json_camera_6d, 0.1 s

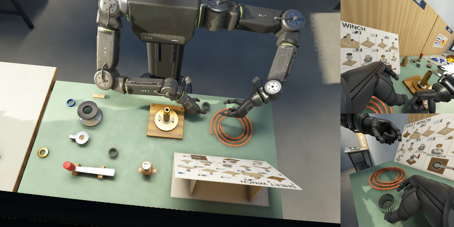R 153 -34 1119, 61 3 79, 42 83 -36, 39, tips 13 4 105, 13 75 105, 6 37 62, -8 34 55, -18 33 50. L 229 -23 975, -80 -3 60, 34 -85 40, 25, tips 13 -13 105, 13 -65 106, 6 -37 62, -8 -34 55, -18 -33 50. Camera 1819, 4 -41 -91
{"right": {"position": [0.153, -0.034, 1.119], "rotation": [0.671, -0.551, -0.496, 0.421, 0.834, -0.356], "gripper": 0.039, "thumb": [0.013, 0.004, 0.105], "index": [0.013, 0.075, 0.105], "middle": [0.006, 0.037, 0.062], "ring": [-0.008, 0.034, 0.055], "little": [-0.018, 0.033, 0.050]}, "left": {"position": [0.229, -0.023, 0.975], "rotation": [-0.499, -0.527, -0.687, 0.341, -0.849, 0.404], "gripper": 0.025, "thumb": [0.013, -0.013, 0.105], "index": [0.013, -0.065, 0.106], "middle": [0.006, -0.037, 0.062], "ring": [-0.008, -0.034, 0.055], "little": [-0.018, -0.033, 0.050]}}

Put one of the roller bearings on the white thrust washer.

{"right": {"position": [0.171, -0.034, 1.139], "rotation": [0.672, -0.550, -0.495, 0.420, 0.834, -0.357], "gripper": 0.034, "thumb": [0.013, 0.008, 0.105], "index": [0.013, 0.071, 0.105], "middle": [0.005, 0.037, 0.062], "ring": [-0.008, 0.033, 0.055], "little": [-0.018, 0.033, 0.050]}, "left": {"position": [0.230, -0.023, 0.975], "rotation": [-0.499, -0.528, -0.687, 0.341, -0.849, 0.404], "gripper": 0.026, "thumb": [0.013, -0.013, 0.105], "index": [0.013, -0.066, 0.106], "middle": [0.006, -0.037, 0.061], "ring": [-0.008, -0.033, 0.055], "little": [-0.018, -0.033, 0.050]}}
